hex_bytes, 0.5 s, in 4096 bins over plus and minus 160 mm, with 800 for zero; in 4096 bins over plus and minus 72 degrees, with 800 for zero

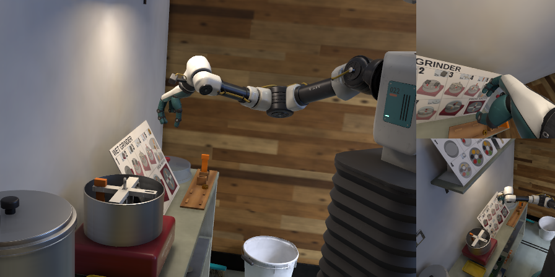R -103 380 1542, 1 100 1, -77 1 63, 44, tips 15 17 124, 23 77 125, 7 76 125, -10 40 66, -22 39 60. Base. Camera 692, 2 27 96, 100 -8 0

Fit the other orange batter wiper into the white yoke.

7EA7F67F58008038008A08008008008008008008008008008008008008008008006296D268C
